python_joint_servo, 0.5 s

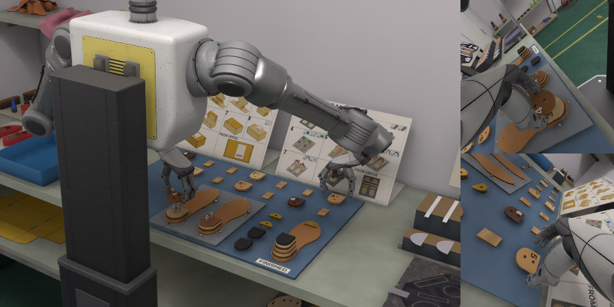R joints 46 40 -51 57 102 -65 -84, 658 -295 49, 0 0 -100, 0 100 0, 69, tips 12 8 134, 26 93 135, 7 93 135, -11 44 71. L joints 9 44 -68 138 31 -61 -12, 268 64 95, 0 0 -100, 0 100 0, 46, tips 13 -19 134, 26 -81 135, 7 -81 135, -11 -47 60. Torso joints 912. Base. Camera -1088 -947 989, 78 48 -41, 53 -85 3
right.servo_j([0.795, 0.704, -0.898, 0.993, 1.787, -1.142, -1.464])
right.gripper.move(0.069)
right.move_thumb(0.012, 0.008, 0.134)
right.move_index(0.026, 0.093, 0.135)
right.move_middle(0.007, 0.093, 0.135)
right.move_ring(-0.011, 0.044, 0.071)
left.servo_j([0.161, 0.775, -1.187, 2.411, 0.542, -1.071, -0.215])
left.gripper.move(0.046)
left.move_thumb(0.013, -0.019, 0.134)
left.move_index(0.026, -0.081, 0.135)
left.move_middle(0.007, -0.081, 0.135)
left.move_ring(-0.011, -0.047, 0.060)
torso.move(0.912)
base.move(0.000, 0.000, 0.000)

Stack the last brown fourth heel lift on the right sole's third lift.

right.servo_j([0.795, 0.705, -0.899, 0.995, 1.786, -1.142, -1.461])
left.servo_j([0.157, 0.777, -1.189, 2.406, 0.541, -1.064, -0.220])
left.gripper.move(0.032)
left.move_thumb(0.013, -0.040, 0.130)
left.move_index(0.025, -0.069, 0.133)
left.move_middle(0.006, -0.071, 0.132)
left.move_ring(-0.011, -0.046, 0.060)
